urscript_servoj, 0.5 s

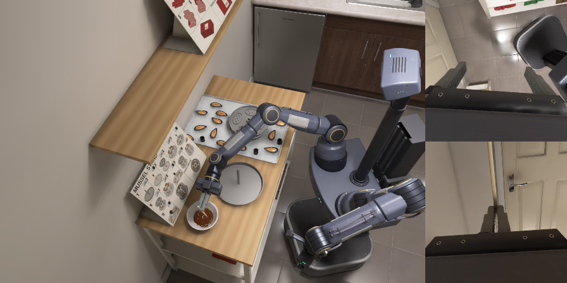R joints 0 64 19 56 58 33 73, 738 66 194, 49 85 -21, -86 50 0, 5. L joints -6 2 -21 106 -16 65 -54, 376 344 181, 6 -6 -100, -70 -71 0, 110. Torso joints 513. Base. Camera 664 682 1503, -2 -59 -81, -98 16 -10
servoj([-0.0003, 1.1102, 0.3391, 0.9807, 1.0141, 0.5798, 1.2706]) # right
rq_move(243) # right
servoj([-0.1070, 0.0409, -0.3715, 1.8472, -0.2716, 1.1279, -0.9498]) # left
rq_move(0) # left
set_torso([0.513])
set_base([0.000, 0.000, 0.0000])

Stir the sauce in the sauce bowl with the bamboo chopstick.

servoj([-0.0519, 1.2464, 0.2261, 0.6457, 0.9229, 0.7429, 1.4725]) # right
rq_move(255) # right
set_base([0.000, 0.000, 0.0003])
